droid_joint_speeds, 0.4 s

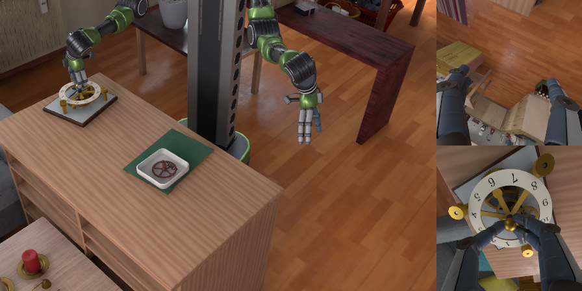R joints 0 15 79 -39 -107 -76, 536 -285 900, 0 0 -100, 37 93 0, 12, tips 0 -16 145, 12 13 146, -12 13 146. L joints 41 35 74 -29 -110 -44, 532 685 1057, 33 34 -88, -94 6 -33, 126, tips 0 75 145, 12 -74 147, -12 -74 147. Torso joints 746. Base. Camera 1761 930 2073, -67 -32 -67, -46 89 4

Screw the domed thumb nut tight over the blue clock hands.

[-0.01, -0.32, 0.42, 0.02, 1.01, -1.37, 0.82, 0.000, -0.022, 0.003, 0.000, 0.019, 0.002, 0.000, 0.020, 0.002, 0.00, 0.00, -0.01, 0.00, 0.00, 0.00, 0.00, 0.000, 0.000, 0.000, 0.000, 0.000, 0.000, 0.000, 0.000, 0.000, 0.000, 0.000, 0.000, 0.000]
